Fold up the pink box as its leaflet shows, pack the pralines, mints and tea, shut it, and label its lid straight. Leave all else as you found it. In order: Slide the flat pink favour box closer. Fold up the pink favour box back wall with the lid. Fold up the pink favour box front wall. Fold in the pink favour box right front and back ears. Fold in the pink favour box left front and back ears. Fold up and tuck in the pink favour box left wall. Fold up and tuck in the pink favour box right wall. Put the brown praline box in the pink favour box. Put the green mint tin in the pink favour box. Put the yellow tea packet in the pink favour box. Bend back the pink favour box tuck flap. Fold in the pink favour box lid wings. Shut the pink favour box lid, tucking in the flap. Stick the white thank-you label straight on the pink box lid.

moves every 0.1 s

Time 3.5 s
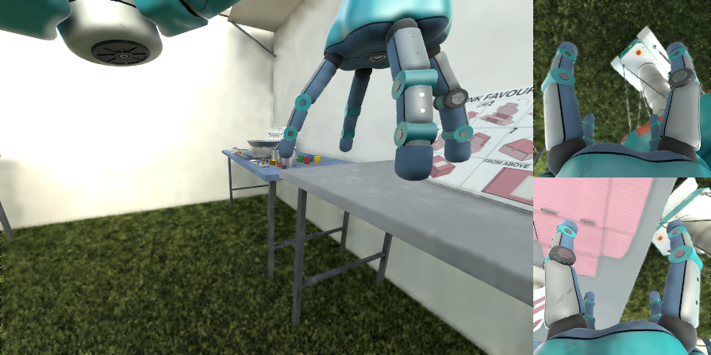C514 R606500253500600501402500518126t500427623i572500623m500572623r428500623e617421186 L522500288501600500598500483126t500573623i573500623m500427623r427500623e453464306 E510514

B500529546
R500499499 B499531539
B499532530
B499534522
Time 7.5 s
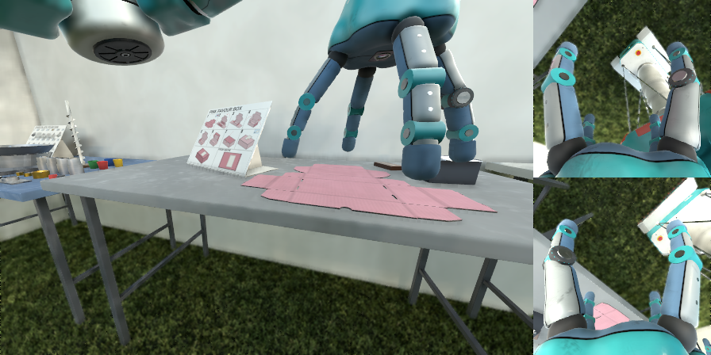C514 R606500252500600501402500518126t500427623i572500623m500572623r428500623e617420184 L522500288500600500598500483126t500573623i573500623m500427623r427500623e453463306 E510514

L499499500 B500485469
B499484477
B498483486
B498482490
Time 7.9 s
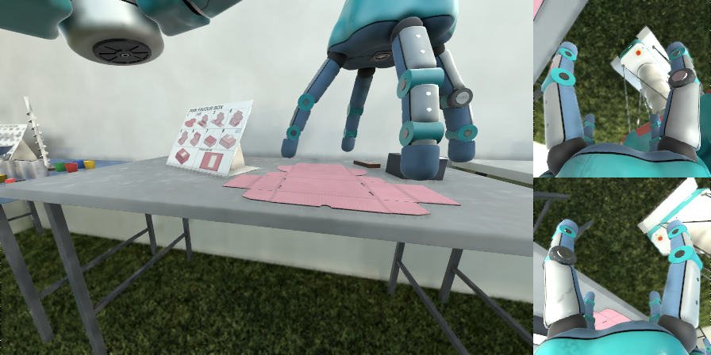C514 R606500252500600501402500518126t500427623i572500623m500572623r428500623e617420184 L522500288500600500598500483126t500573623i573500623m500427623r427500623e453463305 E510514

hold
hold
hold
B500500500
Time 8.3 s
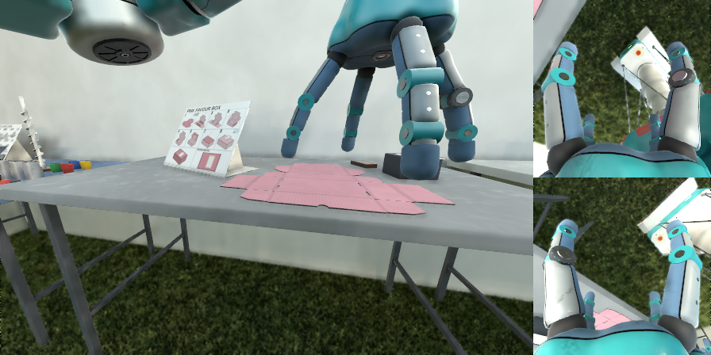C514 R606500252500600501402500518126t500427623i572500623m500572623r428500623e617420184 L522500288500600500598500483126t500573623i573500623m500427623r427500623e453463306 E510514

L501499503500499499500
L505498514502494494500
L510497534504487487500
L513494558506480481500
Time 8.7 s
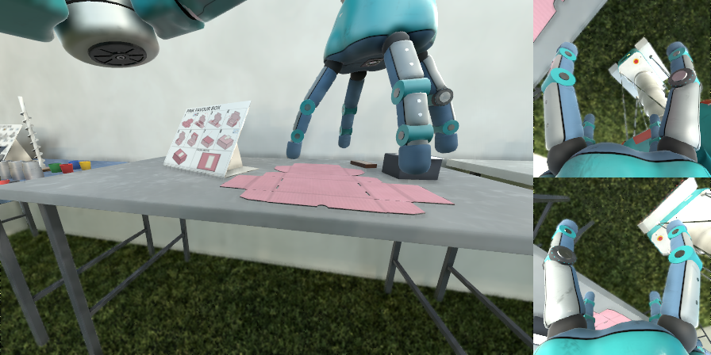C514 R606500252500600501402500518126t500427623i572500623m500572623r428500623e617420185 L525500295510599504599491492126t500573623i573500623m500427623r427500623e450464307 E510514

L509491582510474476500e468513508
L498487601514470472500e463516508
L482483613517469472500e458516506
L465479617520469474500e456514503
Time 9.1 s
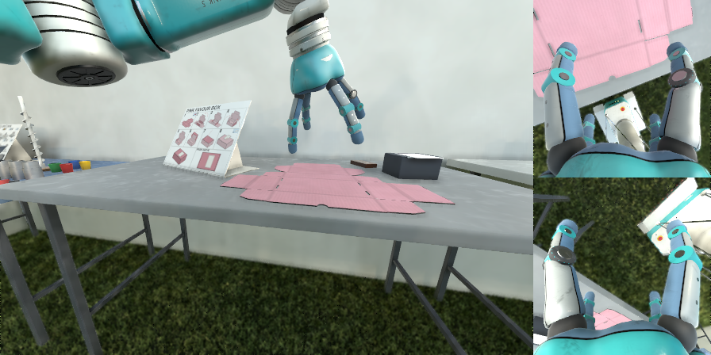C514 R606499252500600501402500518126t500427623i572500623m500572623r428500623e617420184 L525494337539587531584453526126t500573623i573500623m500427623r427500623e435469309 E510514

L450479610522472479500e459512501
L442480594522476484500e463512499
L444482573519481489500
L456486549514487493500
